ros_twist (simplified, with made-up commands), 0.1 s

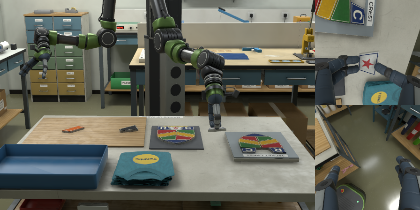R 540 -149 999, 55 36 -76, 52 -85 -2, 126, tips 0 -75 146, 12 74 147, -12 74 147. L 150 865 959, 1 18 -98, 49 85 16, 30, tips 0 22 128, 12 -24 131, -12 -24 131. Base. Camera 968 1995 1435, -45 -85 -27, -89 47 0

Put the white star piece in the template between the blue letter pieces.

right_twist: {linear: {x: 0.005, y: 0.000, z: -0.003}, angular: {x: 0.00, y: 0.00, z: 0.00}}
right_gripper: {position: 0.126}
right_thumb: {thumb_x: 0.000, thumb_y: 0.000, thumb_z: 0.000}
right_index: {index_x: 0.000, index_y: 0.000, index_z: 0.000}
right_middle: {middle_x: 0.000, middle_y: 0.000, middle_z: 0.000}
left_twist: {linear: {x: 0.005, y: 0.000, z: 0.000}, angular: {x: 0.00, y: 0.00, z: 0.00}}
left_gripper: {position: 0.015}
left_thumb: {thumb_x: 0.000, thumb_y: 0.000, thumb_z: 0.000}
left_index: {index_x: 0.000, index_y: 0.000, index_z: 0.000}
left_middle: {middle_x: 0.000, middle_y: 0.000, middle_z: 0.000}
cmd_vel: {linear: {x: -0.231, y: 0.170}, angular: {z: 0.00}}
